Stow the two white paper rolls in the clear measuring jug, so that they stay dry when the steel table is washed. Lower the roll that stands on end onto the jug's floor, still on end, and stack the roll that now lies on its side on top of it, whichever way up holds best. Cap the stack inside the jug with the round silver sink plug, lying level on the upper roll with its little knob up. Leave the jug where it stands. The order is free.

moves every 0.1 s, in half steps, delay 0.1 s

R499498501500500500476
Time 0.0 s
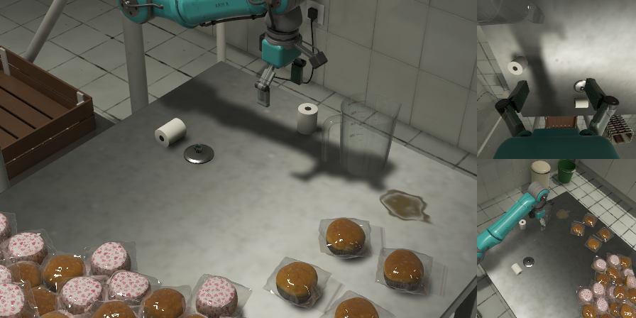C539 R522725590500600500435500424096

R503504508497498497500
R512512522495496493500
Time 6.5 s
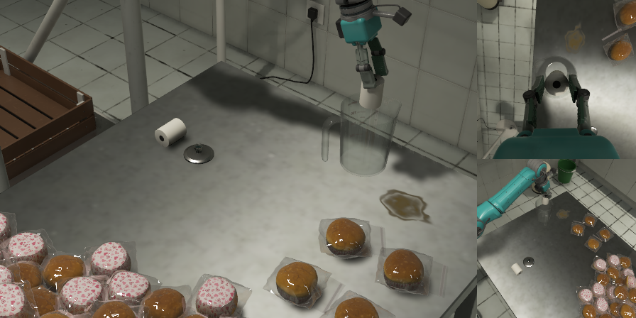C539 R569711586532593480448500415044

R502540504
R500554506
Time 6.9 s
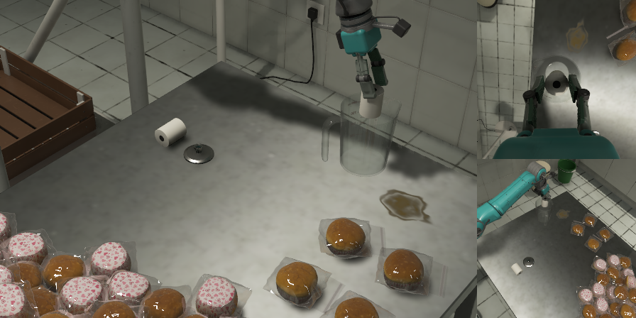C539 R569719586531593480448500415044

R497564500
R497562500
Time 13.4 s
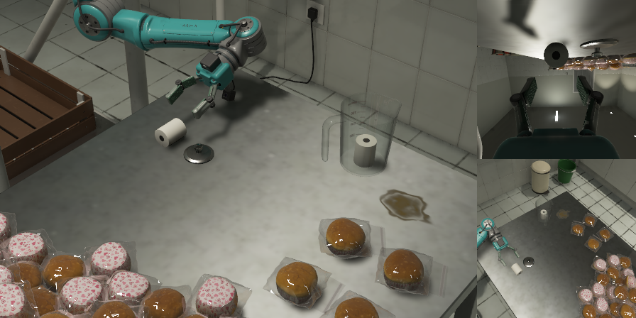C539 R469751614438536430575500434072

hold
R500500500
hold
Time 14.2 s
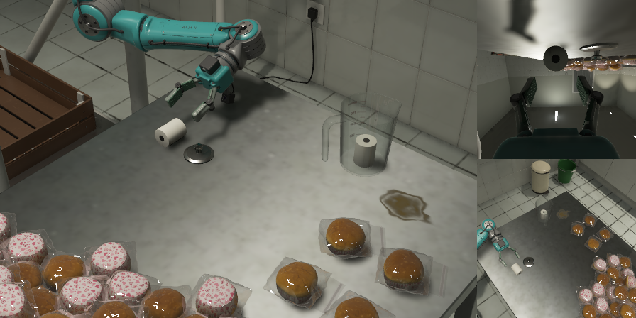C539 R469753613438536430575500434072

R487536488500498497500
R487532491
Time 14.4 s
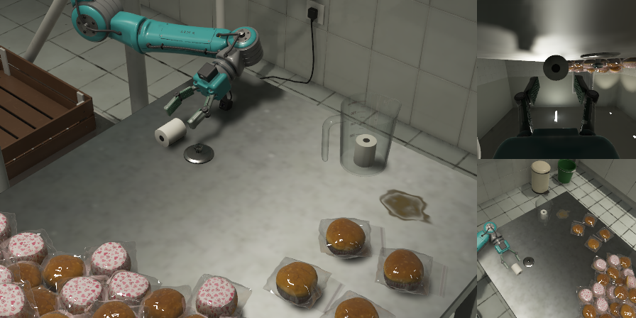C539 R467757612438536430575500434062

R490524491500498500500
R494512495
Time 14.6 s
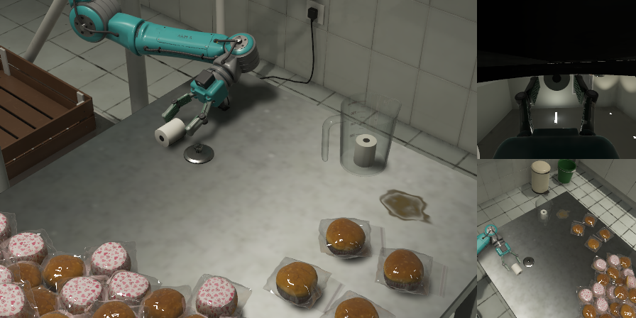C539 R466760611439536429576500435062

hold
R499498501
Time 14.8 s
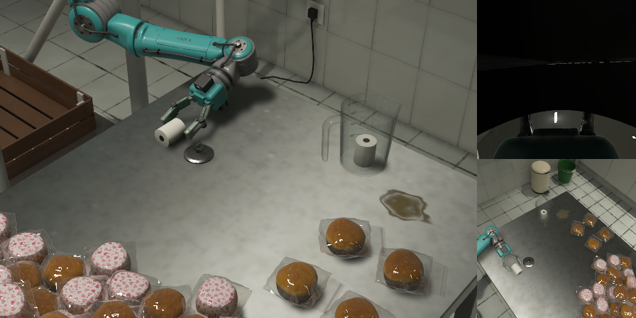C539 R466762610439536429576500435062

R499498501500500500470
hold
hold
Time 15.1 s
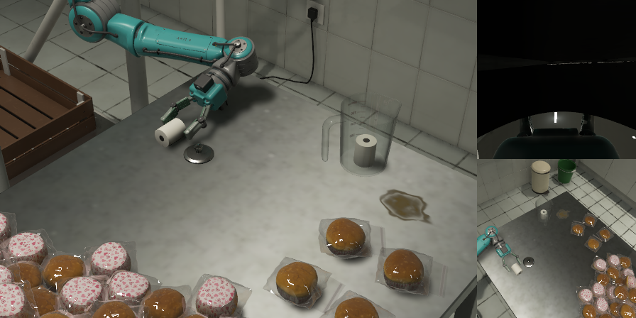C539 R466762610439536429576500435062

hold
hold
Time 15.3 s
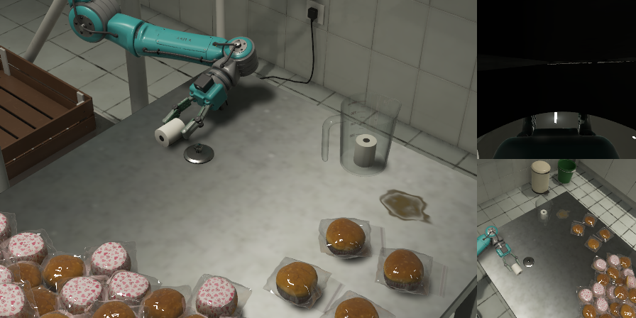C539 R466762610439536429576500435045

hold
hold
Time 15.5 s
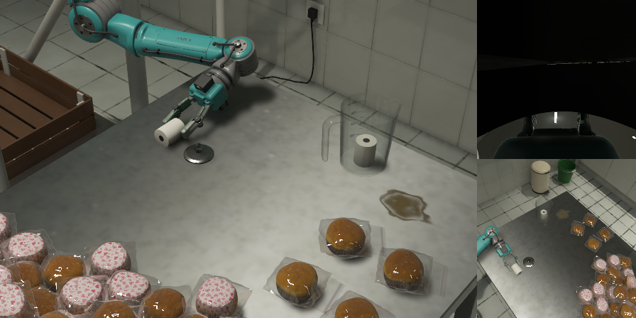C539 R466762610439536429576500435044

hold
R500482500501500496500
R501464501500502492500
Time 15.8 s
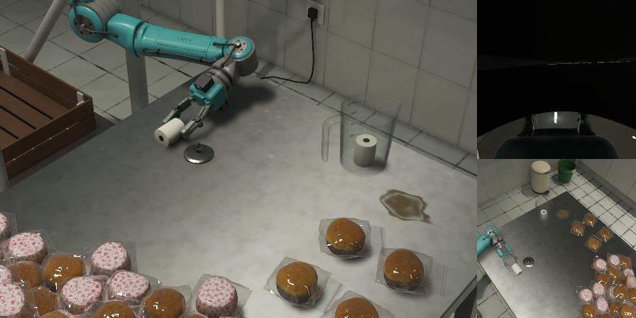C539 R466762610439536429576500435044

R510456501501506482500
R521456498500510473500
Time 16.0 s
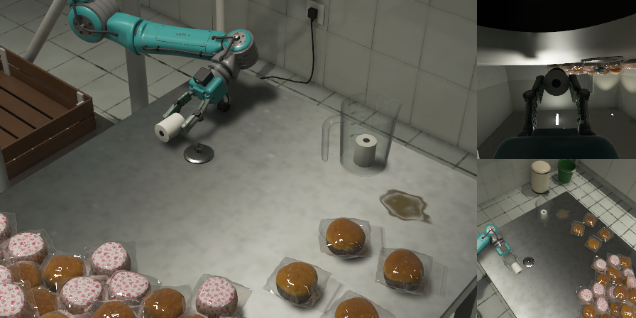C539 R466757610440539430575496434044

R532458492500514467500
R539460487499514466500
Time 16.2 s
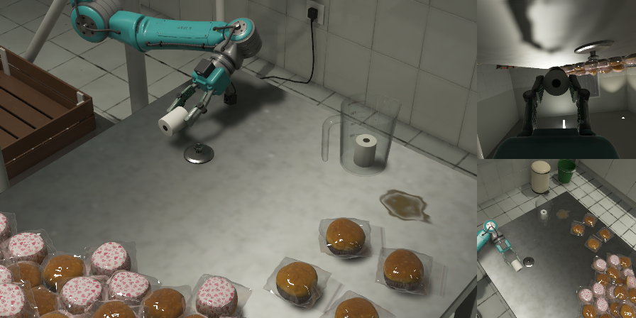C539 R469753610442546433571488431044

R546460482500512467500
R554464479501512466500
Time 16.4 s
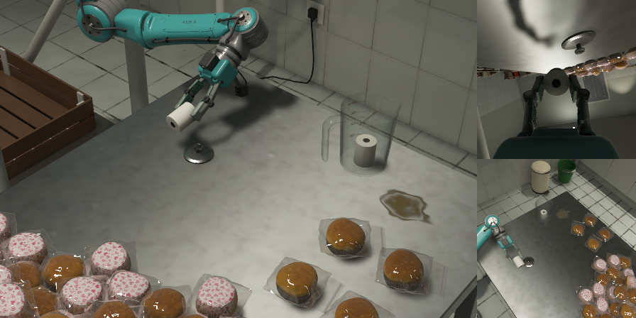C539 R474749608445553435565479427044

R561464478501512466500
R564464477501512466500
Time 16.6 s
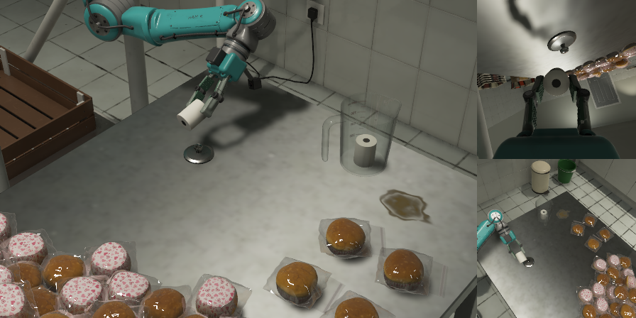C539 R481745606450561438558471424044

R564464477501512466500
R566464476503512467500
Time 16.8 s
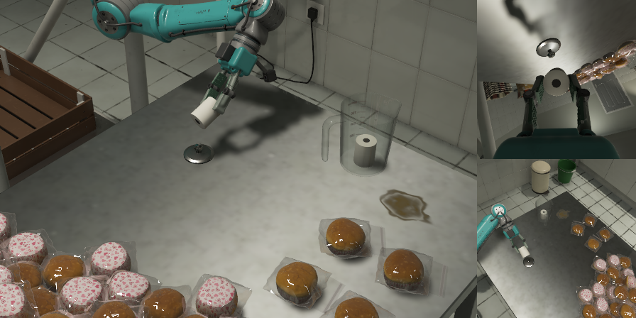C539 R489741603455567441550464421044

R568462479504514466500
R570460480506516467500
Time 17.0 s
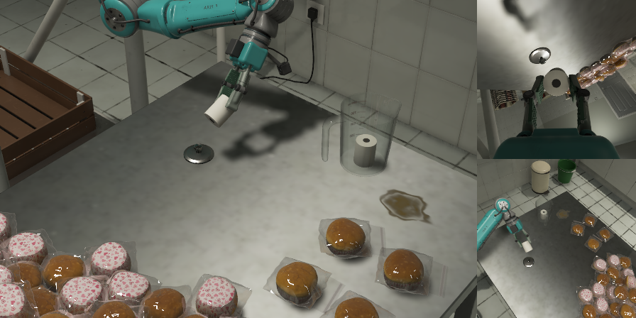C539 R496737600461573444541460418044

R570460480507516469500
R570460483507516469500
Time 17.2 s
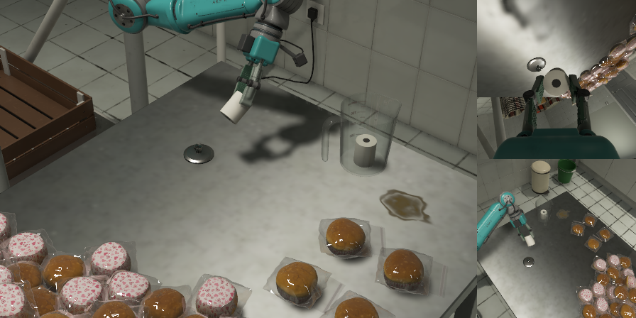C539 R504733598467579448531457415044

R569458484507518469500
R569458484510518468500
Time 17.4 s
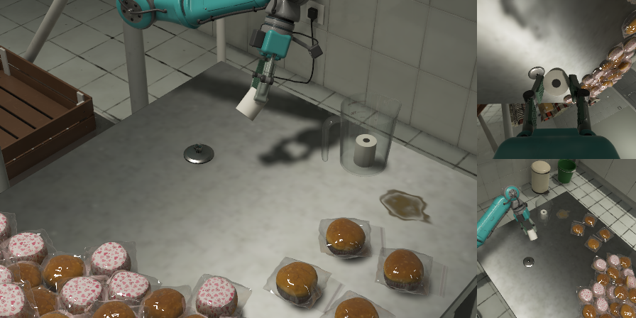C539 R512729596473584453520457412044

R569458487510518468500
R567458489509518470500
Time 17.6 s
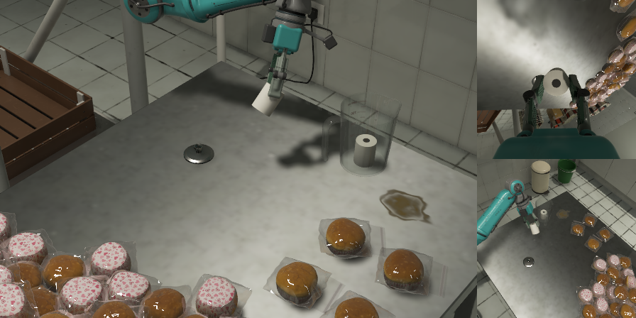C539 R520725594480588458508459409044

R567460489510518471500
R567464489511520470500
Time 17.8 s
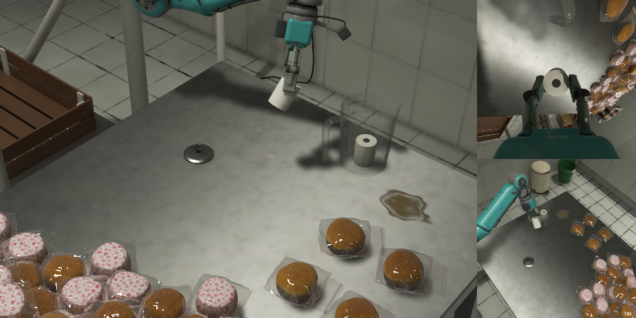C539 R528720593486592462497461408044

R567466489511520470500
R566470490511518470500
